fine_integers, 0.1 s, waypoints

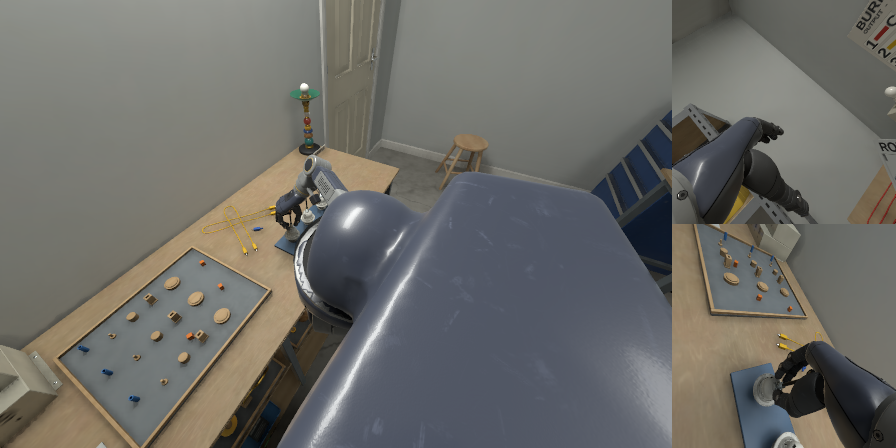R 412 -579 103, -1 -1 -100, 83 55 -1, 13, tips 15 33 124, 24 61 125, 7 61 125, -10 40 66, -21 39 60. L 398 457 393, 34 71 -62, -45 -45 -77, 96, tips 15 12 123, 21 -106 124, 4 -106 125, -13 -107 122, -28 -104 102. Base. Head -70 46. Camera 59 -77 721, 24 -65 -72, -94 -34 0
41230,-57875,10311,-14818,-27627,179,1343,1483,3254,12396,2400,6110,12525,654,6084,12520,-989,3998,6614,-2147,3942,5955,39795,45670,39271,-21218,7269,-1228,9600,1504,1199,12308,2110,-10567,12423,399,-10621,12530,-1254,-10689,12155,-2814,-10438,10222,0,0,0,-12233,8046

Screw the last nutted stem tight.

41395,-57814,10451,-12184,-28967,17,1388,1485,3230,12478,2403,6122,12533,672,6169,12536,-990,3992,6614,-2105,3951,5881,39798,45701,39262,-21240,7267,-1230,9600,1503,1199,12308,2111,-10567,12423,399,-10621,12530,-1255,-10689,12155,-2815,-10438,10222,-10,5,3,-12125,8074
